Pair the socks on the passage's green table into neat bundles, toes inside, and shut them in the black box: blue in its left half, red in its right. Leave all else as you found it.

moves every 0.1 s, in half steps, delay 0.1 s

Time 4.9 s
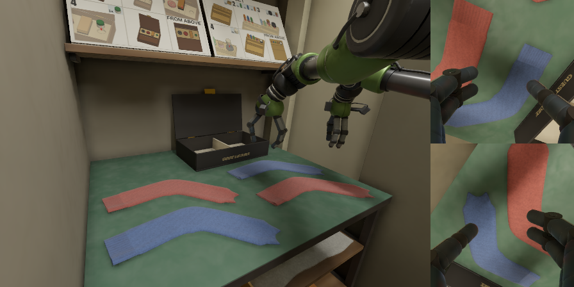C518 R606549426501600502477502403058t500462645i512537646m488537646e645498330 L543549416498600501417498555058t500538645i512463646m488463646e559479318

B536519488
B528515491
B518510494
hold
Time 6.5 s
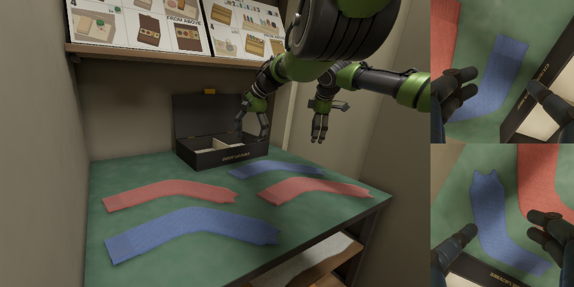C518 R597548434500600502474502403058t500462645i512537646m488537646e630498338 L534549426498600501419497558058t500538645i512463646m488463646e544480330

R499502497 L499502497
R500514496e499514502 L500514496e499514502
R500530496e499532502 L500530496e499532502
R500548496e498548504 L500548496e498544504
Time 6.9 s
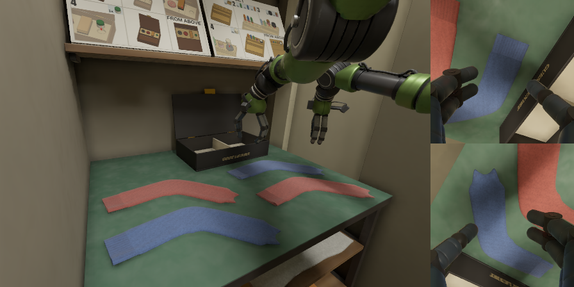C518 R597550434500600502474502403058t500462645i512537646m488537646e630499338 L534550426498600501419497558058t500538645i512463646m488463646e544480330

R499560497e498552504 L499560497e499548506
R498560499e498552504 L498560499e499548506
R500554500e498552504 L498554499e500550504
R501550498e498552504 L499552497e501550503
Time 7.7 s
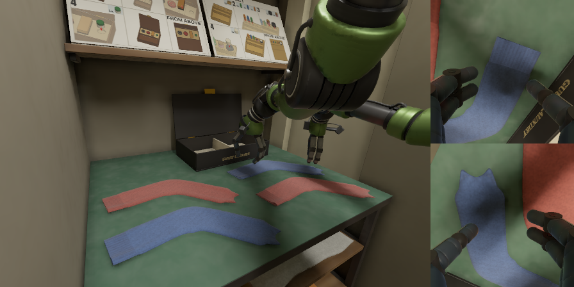C518 R597569434500600502474502403058t500462645i512537646m488537646e630516338 L534570426498600501419497558058t500538645i512463646m488463646e544497330

Re498532504 Le499532502
L499504497
hold
hold
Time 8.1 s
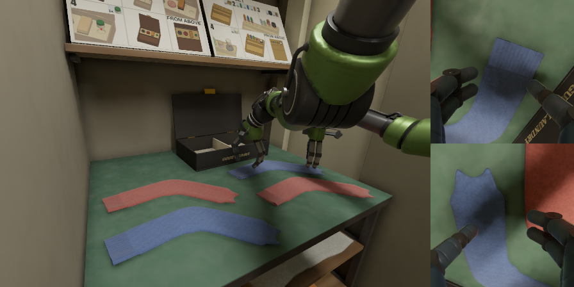C518 R597573434500600502474502403058t500462645i512537646m488537646e630523338 L534573426498600501419497558058t500538645i512463646m488463646e544504329

R501500498
hold
R502502501 L499502497
R510508503 L497508496
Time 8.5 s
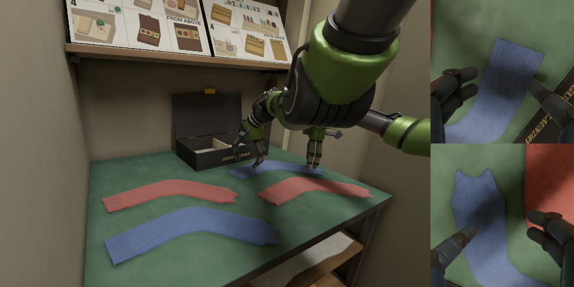C518 R597573434500600502474502403058t500462645i512537646m488537646e630523338 L534573426498600501419497558058t500538645i512463646m488463646e544504330

R521518508 L495518493
R536534513 L492534489
R543548517 L491546487
R532548512 L494546490
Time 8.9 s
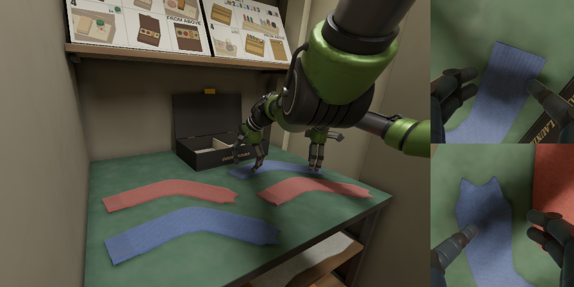C518 R601577436500600502474502403058t500462645i512537646m488537646e630523338 L533577425498600501419497558058t500538645i512463646m488463646e544504329

R515540505 L496538494
R504528500 L499528497
R501518498 L500518496
R499508497 L499510497
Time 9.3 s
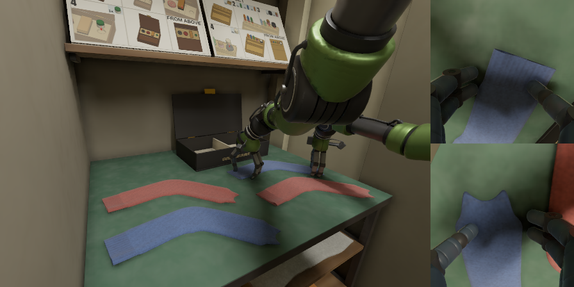C518 R604584437500600502474502403058t500462645i512537646m488537646e631523339 L532584424498600501419497558058t500538645i512463646m488463646e543503331

hold
hold
Ri500500501m500500501
hold
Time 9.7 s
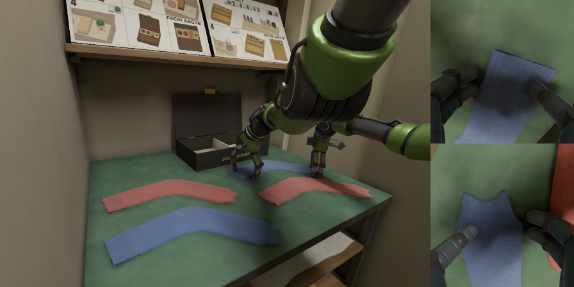C518 R604584437500600502474502403058t500462645i512537646m488537646e631523339 L532584425498600501419498558058t500538645i512463646m488463646e543502331

Li500500501m500500501
hold
L500504496502500501500
Rt500504500i500496500m500496500 Lt500496500i500504501m500504501
Rt500508499i500494499m500494499 Lt500492499i500506500m500506500
R499504497503500499500t500518496i500486498m500486498 Lt500481496i500514498m500514498
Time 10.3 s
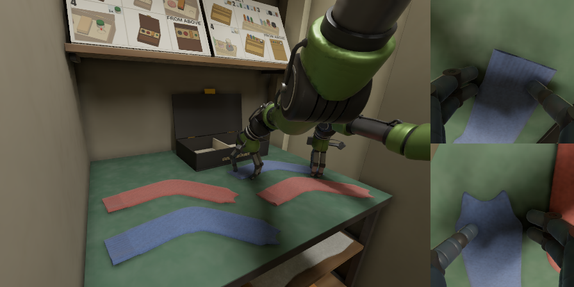C518 R604584437500600502474502403058t500462645i512537647m488537647e631523339 L532584425498600501419498559057t500538646i512463647m488463647e543503331

Rt500528491i500477495m500477495 L499504497t500473492i500523495m500523495
Rt500522493i500480496 Lt500481494i500520496m500519496
R499500497t500512497i500487498m500487498 Lt500485495i500518496m500516496
R500496496t500500503i500496501m500496501 Lt500496501i500508500m500507500
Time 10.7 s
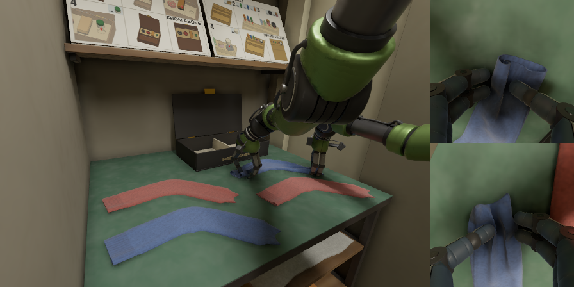C518 R604585438501600502474502403015t500486639i512519643m488518643e631523339 L532585425498600501419498558015t500514640i512481644m488482644e543503331

Rt500494505i500502503m500502503 Lt500501503i500502501m500502501
Rt500496504i500501502m500501502 Lt500503504
Rt500500502i500499501m500499501 Lt500504503i500499502m500499502
Rt500504499i500495499m500496499 L499498497t500500501i500501501m500501501
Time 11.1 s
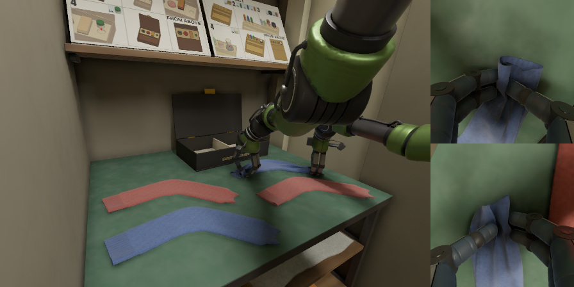C518 R604585437501600503474503403014t500485642i512516645m488516645e631523338 L533585424498600502419497558007t500511641i512487644m488487644e543503331

Rt500513495i500489497m500489497 Lt500493498i500506499m500506499
Rt500519491i500484494m500484494 L499500497t500487495i500511496m500511496
Rt500518491i500485494m500484494 L499498497t500482491i500516494m500516494
Rt500515493i500486495m500486495 Lt500484492i500514494m500515494
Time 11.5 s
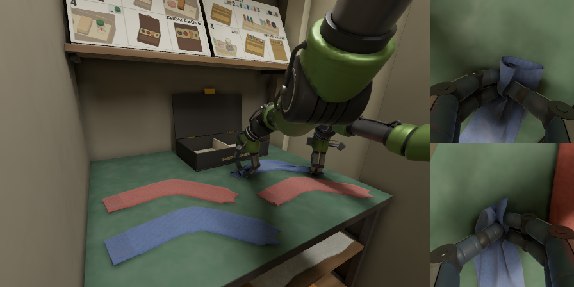C518 R604585437501600503474503403000t500494640i512508643m488509643e631523338 L533585424498600502419497558000t500507641i512491643m488491644e543503330

Ri500487495m500487495 Lt500485492i500514494
Rm500487494 L499500497m500513494
Rt500516492i500486494m500486494 Lt500485492i500514494m500514494
Rt500516491
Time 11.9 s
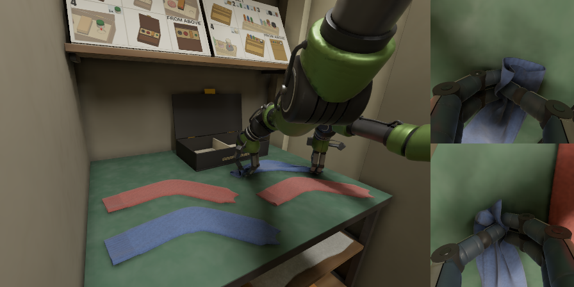C518 R604585437501600503474503403000t500495640i512507644m488507643e631523338 L532585424498600502419497558000t500505640i512493643m488493643e543503331

Ri500485493m500485493 Lt500484492
Rt500517491 Lt500484491i500515493
hold
Lt500483491m500514493
hold
R500500500i500484493
Lm500515493
Li500516493
Rm500484493
Rt500517490i500484492
Lt500483490
Li500516492
Rt500518490
hold
R500494500 L501494498
R499488502 L500486500
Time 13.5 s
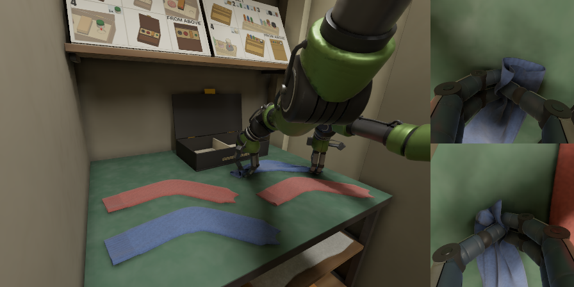C518 R604585437501600503474503403000t500495641i512507644m488507644e631523339 L532585424498600502419497558000t500505641i512493644m488494644e543503331

R497474505m500484492 L498474504
R498460508 L498460508
R496446512 L496446512
R497438514 L496438513
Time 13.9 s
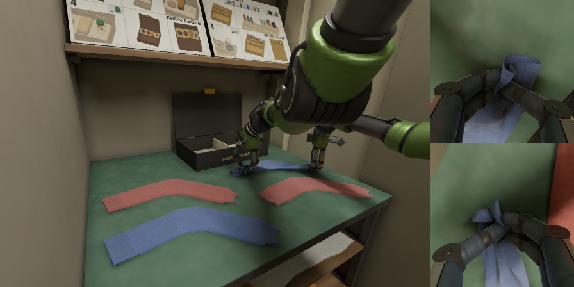C518 R604580439500600503474503403000t500495641i512507644m488506644e631523339 L532580426498600502419497558000t500505641i512493644m488494644e543503330

R496444512 L496444513
R497458510 L497458510
L498476504
hold
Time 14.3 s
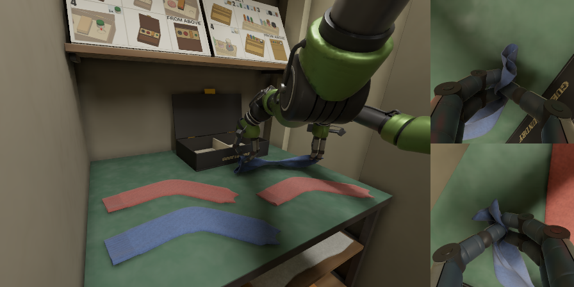C518 R604571441501600503474503403000t500495641i512507644m488506644e630522342 L532571428498600502419497558000t500505641i512493644m488494644e543503331

R499496497
hold
hold
R500482504 L500482504
R498460513 L498462513
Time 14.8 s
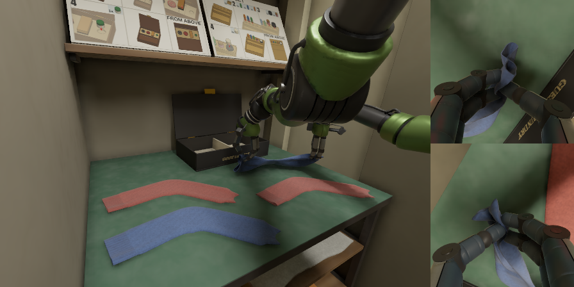C518 R604571442501600503474503403000t500495641i512507644m488506644e630522342 L532571428498600502419497558000t500505641i512493644m488494644e543503331

R495426520 L495426520
R488402516 L488402516
R465394494 L468394493500498500500
R440404463 L444406463
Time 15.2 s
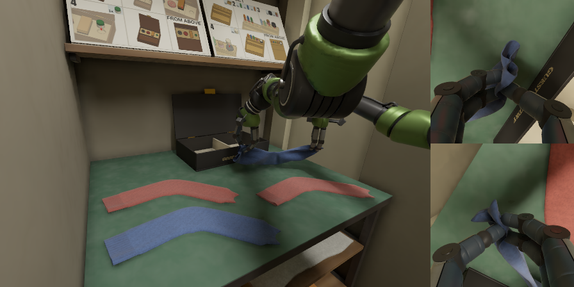C518 R603560445500600503474503403000t500495641i512507644m488506644e628521346 L531560432498600502419497558000t500505641i512493644m488494644e543501333

R417426439 L424428438
R404446423 L412448425500496500500
R401466417 L408468416
R403480412 L410480411498496499500
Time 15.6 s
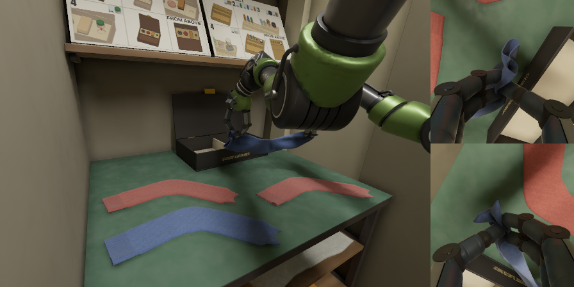C518 R590546437501600503474503403000t500495641i512507644m488506644e625521347 L520546424498600502418497557000t500505641i512493644m488494644e538506327

R406490406 L415488406498496499500
R411492400 L417492401
R413494396 L419494397499496502500
R413494396 L422494396499496502500
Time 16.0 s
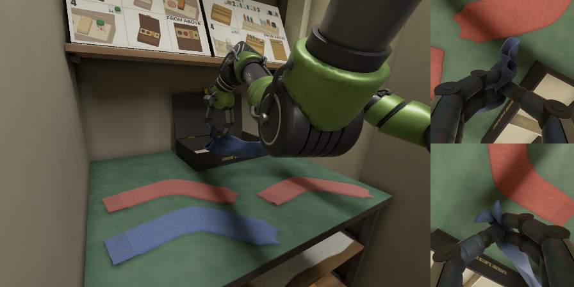C518 R573544421501600503474503404000t500495641i512507644m488506644e622521343 L504544408498600502417498555000t500505641i512493644m488494644e533513315

R413496396497498501500 L422496396
R412496398 L421498398500496500500
R411500400 L420500400
R410502402 L417500403500496500500
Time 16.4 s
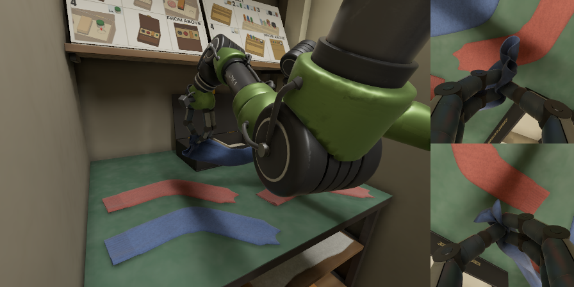C518 R557543403501600503475503403000t500495641i512507644m488506644e618521340 L489543391498600502416497554000t500505641i512493644m488494644e530518303

R409502404 L416502405
R407504405 L416504405499496502500
R408506403 L417508403
R411510405 L420510405499496502500
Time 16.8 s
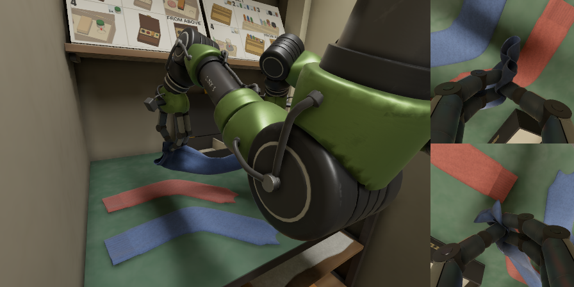C518 R541544387501600503475503403000t500495641i512507644m488506644e610520338 L474544374498600502415497552000t500505641i512493644m488494644e528520293

R422520405 L429520404
R437534411 L444534410500496500500
R466556429 L468556430
R488576452 L490576453
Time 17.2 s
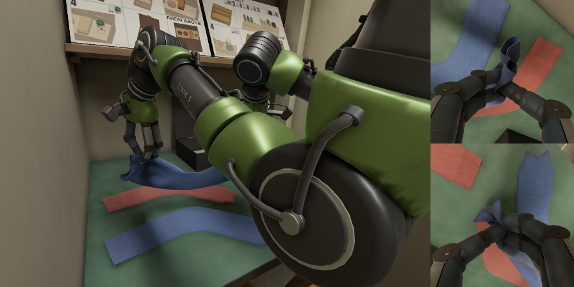C518 R526547371501600503475503403000t500495641i512507644m488506644e602517335 L460547358498600502414497550000t500505641i512493644m488494644e529522286

R504590469 L504588469
R509592473 L510590471
R512584468 L512582468
R512572462 L512574462499500502500
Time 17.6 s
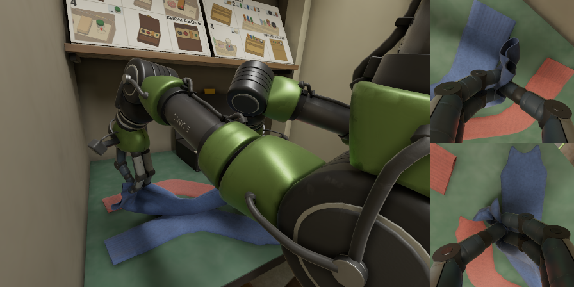C518 R524562363501600502475503403000t500495641i512507644m488506644e604518333 L459562351498600502413498550000t500505641i512493644m488494644e533523279

R512562454 L512562454
R513556451 L511556450
R514550449 L512548448
R513542451 L513542451
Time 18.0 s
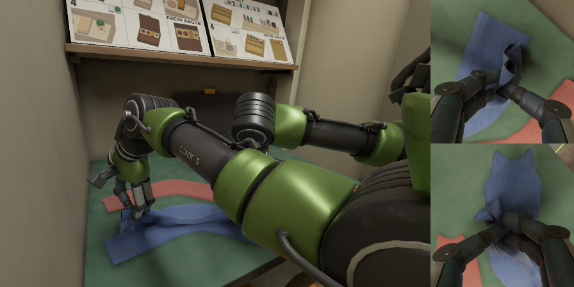C518 R525574356501600502475502403000t500495641i512507644m488506644e607519330 L460574343498600501413498550000t500505641i512493644m488494644e539523273

R512536450 L513536451
R512532453500500500500 L512532453
R511524461 L509522460
R508514470t500517490 L509514469
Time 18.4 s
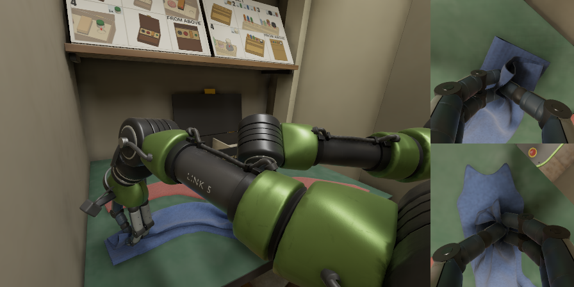C518 R527581347501600502475503403000t500495641i512507644m488506644e608520328 L462581335498600501413497550000t500505641i512493644m488494644e544523269

R504504482t500508495i500493496m500494496 Lt500493496i500507497m500506497
R504498491t500489502i500510501m500511501 L504498491t500512502i500490501m500489501
R504496497t500475504i500522502m500523502 L504494497t500524504i500478502m500477502
R503494499t500472504i500524502m500525502 L503492499t500528504i500475502m500475502
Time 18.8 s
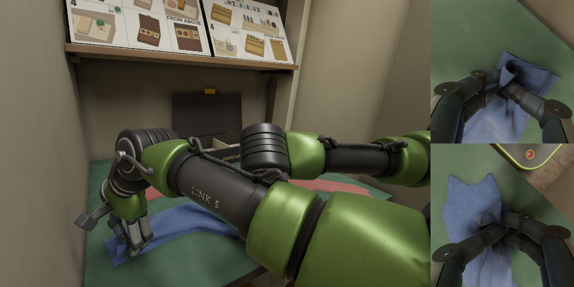C518 R528583343501600503475503403000t500494641i512508644m488508644e609520327 L463583331498600501413497550000t500506641i512492644m488493644e547523267

Rt500480503i500517502m500518502 Lt500520503i500482502m500482502
Rt500492501m500507501 Lt500508501i500492501m500492501
Ri500502500 Li500498500m500498500
hold
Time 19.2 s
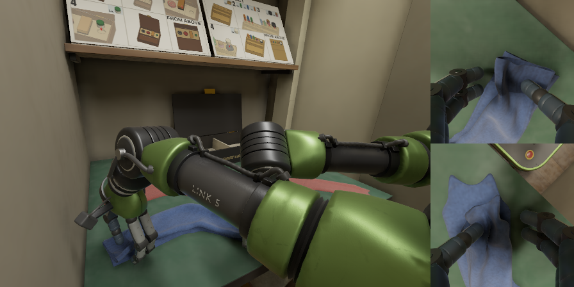C518 R528582343501600502475502403045t500468646i512530646m488530647e609520327 L463582331498600501413497550045t500532645i512469647m488469646e547523267

R502498501
hold
hold
R504498502 L504498502
hold
L504498502
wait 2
R503488499 L503488499
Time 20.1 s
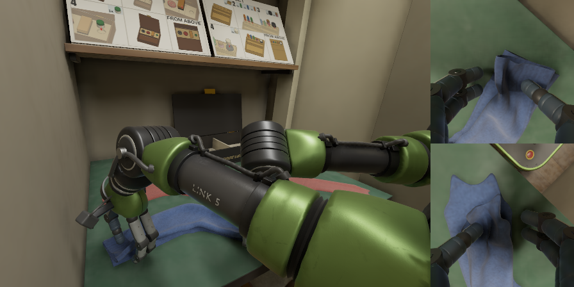C518 R528582344501600502475502403045t500468646i512530646m488530647e609520327 L463582331498600501413497550045t500532645i512469647m488469646e547523267

R503476499i500501500m500501500 L503476499t500501500m500499500
R503454499 L503454499
R499442506t500497500i500503500m500503500 L499442506t500503500i500497500m500497500
R487452536 L480452535
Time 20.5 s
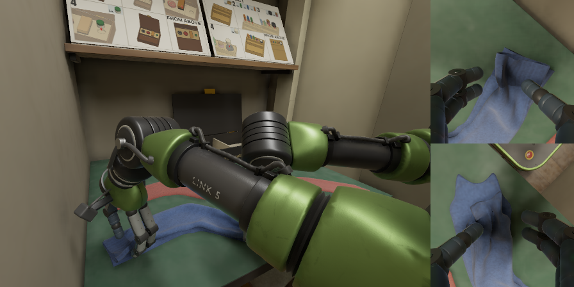C518 R528577344501600502475503403046t500468646i512531646m488531647e610520327 L463577331498600501413497550046t500532645i512469647m488469646e547523267

R470476570t500496500i500504500m500504500 L459474569t500504500i500496500m500497500
R460494594 L443494592
R456502603t500498500i500503500m500503500 L438500603t500503500i500497500m500497500
R455504605 L437502605
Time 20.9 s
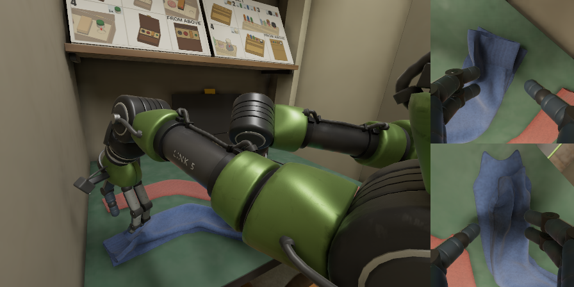C518 R523573356501600502475502403053t500464646i512534646m488534647e605518330 L456573343498600501413498550053t500536645i512466646m488466646e538523274

R456504603t500498500i500502500m500502500 L439502601t500502500i500498500
R459504600 L442502599
R462504595 L445502593
R469502576 L455502576
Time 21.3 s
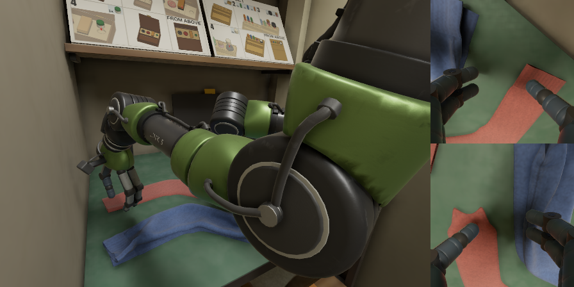C518 R515574374501600502475502403056t500463646i512536646m488536647e596514336 L445574361498600501413498550056t500538645i512464646m488464646e524521288

R478502554 L469500554
R490500529 L484500528
hold
hold
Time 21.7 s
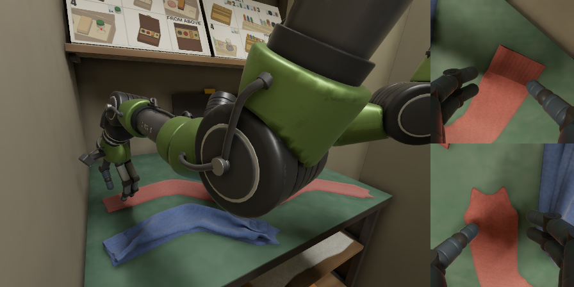C518 R511575383501600502475502403057t500462646i512536646m488536647e589511341 L440575370498600501413498550057t500538645i512464646m488464646e516517298

R503498499
L503498499
R502500501 L502500501
R502508501 L502508501
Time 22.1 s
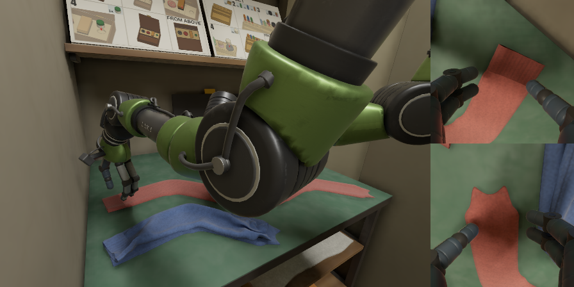C518 R511575383501600502475503403057t500462646i512536646m488536647e589510341 L440575370498600501413497550057t500538645i512464646m488464646e516517298

R503518499 L503518499
R503530499 L504530500
R503538499 L503536499
R503538499 L503536499
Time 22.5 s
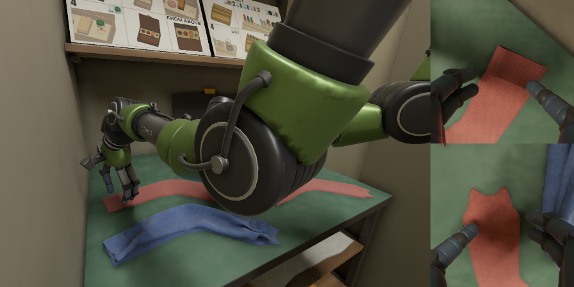C518 R511578384501600502475503403057t500462646i512536646m488536647e589510341 L440579370498600501413497550057t500538645i512464646m488464646e516517298

R504532500 L503530499
R503522499 L503522499
R503514499 L503514499
hold
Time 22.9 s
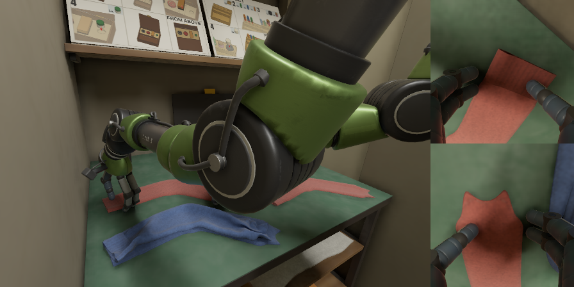C518 R511584384501600502475503403057t500462646i512536646m488536647e588510342 L440584370498600501413497550057t500538645i512464646m488464646e515516298

L503504499
hold
Lm500499501
Rm500501500 Li500499501
Rt500504500i500497500m500497500 Lt500496500i500503501m500503501
Rt500507499i500495500m500495500 Lt500490498i500508499m500507499
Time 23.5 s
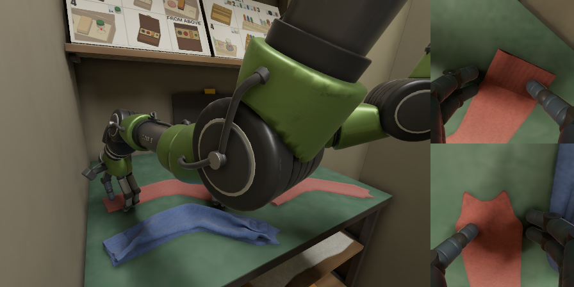C518 R511584383500600502475502403057t500462646i512536646m488536646e588509342 L440584370498600501413498550057t500538645i512464646m488464646e515516299

Rt500517496i500488498m500487498 Lt500479495i500516497m500516497
Rt500525493i500479496m500479496 L502502501t500473492i500523495m500523495
Lt500477492i500522495m500521495
R504498502t500512497i500487498m500486498 Lt500486496i500515497m500514497
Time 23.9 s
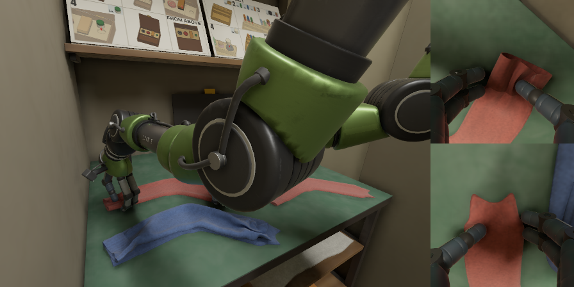C518 R511584383501600502475502403033t500477643i512527645m488527645e587509342 L440585370498600501413498550027t500520641i512476644m488477644e515516299

Rt500501502i500496501m500495501 L503494499t500496501i500506500m500507500
Rt500495504i500502502m500501502 Lt500504504i500499502m500499502
R504498497t500496504i500501502m500501502 L504498497t500510506i500494504m500494504
Rt500500502i500498501m500498501 Lt500513506i500491504m500491504
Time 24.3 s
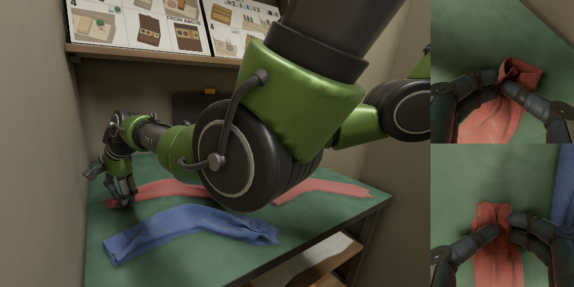C518 R511584384501600502475502403013t500486641i512516644m488516644e588510342 L440584371498600501413497550003t500508639i512488642m488489643e515516299

R500498500t500504499i500496499m500496499 L503498499t500507505i500497503m500497503
R502498501t500514494i500488496m500488496 L502498501t500498500i500502500m500502500
R502500501t500521490i500483493m500483493 L503500499t500487495i500511496m500511496
R503500499t500519491i500484494m500484494 Lt500477488i500519492m500519492
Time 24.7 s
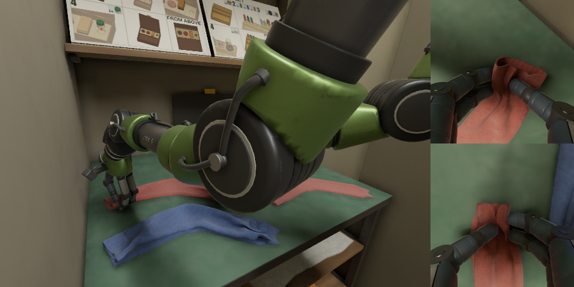C518 R511584384501600502475503403007t500488642i512513644m488512644e588509342 L440584371498600501413497550017t500517645i512483646m488483646e515516299

R503498499i500488496m500487496 L503498499t500478488i500518492m500518492
R503498499t500513494i500488496m500487495 Lt500484492i500513495m500514494
Rt500514493i500488495 L503498499t500486493m500513495
R503500499i500488495m500486494 Li500512495
Rt500515492i500487494 Lt500485493i500513495
